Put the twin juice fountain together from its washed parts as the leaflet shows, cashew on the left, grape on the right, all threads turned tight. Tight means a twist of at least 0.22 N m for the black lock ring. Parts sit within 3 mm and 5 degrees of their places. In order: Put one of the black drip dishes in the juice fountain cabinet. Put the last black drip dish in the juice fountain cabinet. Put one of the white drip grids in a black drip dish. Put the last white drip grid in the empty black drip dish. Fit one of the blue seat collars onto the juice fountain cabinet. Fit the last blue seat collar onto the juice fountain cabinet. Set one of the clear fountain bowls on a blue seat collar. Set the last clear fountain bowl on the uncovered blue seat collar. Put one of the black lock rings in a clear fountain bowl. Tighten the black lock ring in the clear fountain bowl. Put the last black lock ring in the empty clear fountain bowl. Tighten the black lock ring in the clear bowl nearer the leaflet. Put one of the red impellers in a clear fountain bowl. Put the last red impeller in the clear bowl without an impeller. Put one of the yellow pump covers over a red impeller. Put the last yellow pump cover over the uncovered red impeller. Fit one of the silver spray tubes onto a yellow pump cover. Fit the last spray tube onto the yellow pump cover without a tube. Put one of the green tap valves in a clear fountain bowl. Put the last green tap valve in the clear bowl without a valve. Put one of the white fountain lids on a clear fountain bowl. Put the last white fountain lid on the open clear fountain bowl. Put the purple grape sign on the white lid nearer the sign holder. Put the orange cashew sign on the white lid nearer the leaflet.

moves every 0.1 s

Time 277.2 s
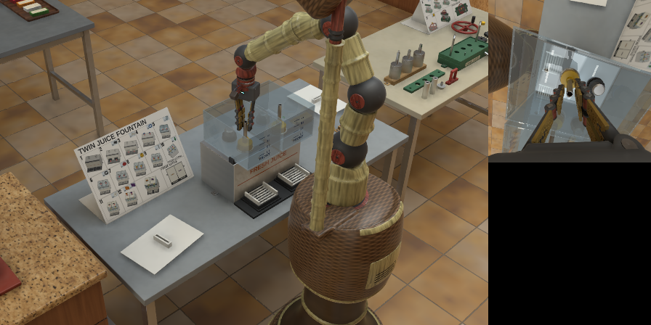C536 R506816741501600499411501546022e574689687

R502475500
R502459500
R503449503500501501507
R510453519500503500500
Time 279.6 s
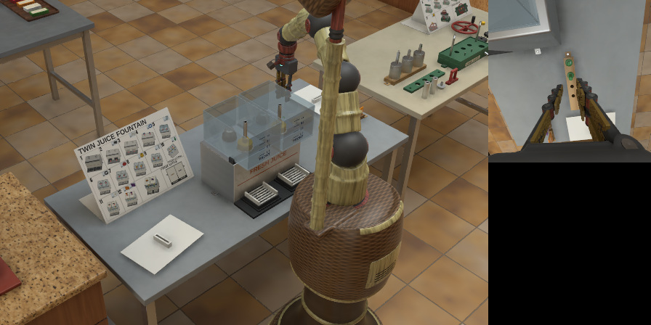C536 R547846839499600499440500580029e570720751

R505546508502501500500
R503533503502501500500
R501522500
R501511499
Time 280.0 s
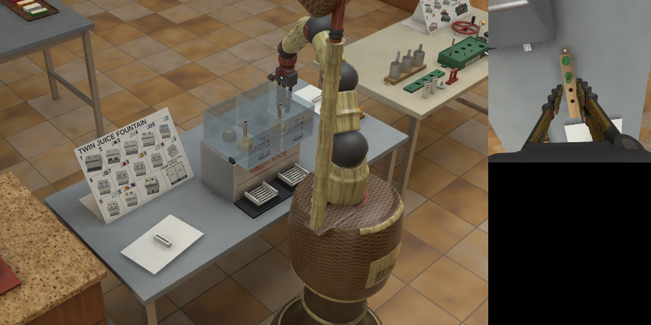C536 R548860841499600500441500581029e569728757

hold
hold
hold
hold
R499498498
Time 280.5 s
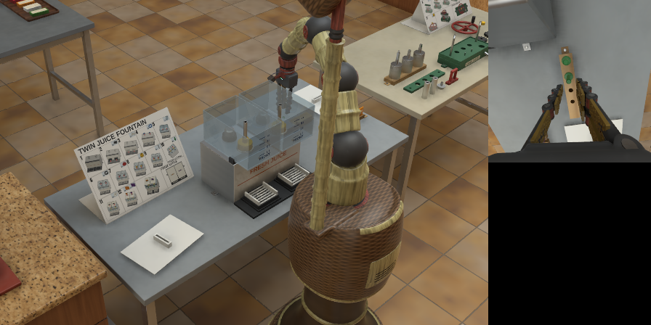C536 R548860841499600500441499581029e569729757

R498498498
hold
hold
R500498498
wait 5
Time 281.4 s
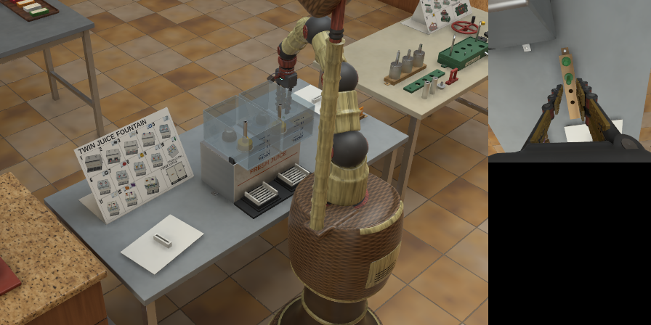C536 R547860841499600500441499581029e569729757

R500506497
R499515496
R499523496
R499525498500500499500
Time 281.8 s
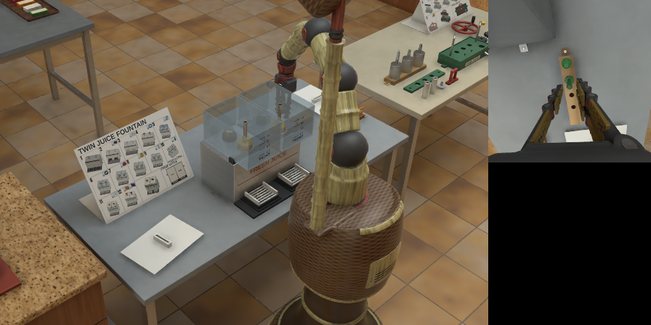C536 R547868840500600500441500581029e568732759

R500522498
R500514498500500500500
R500506498
hold
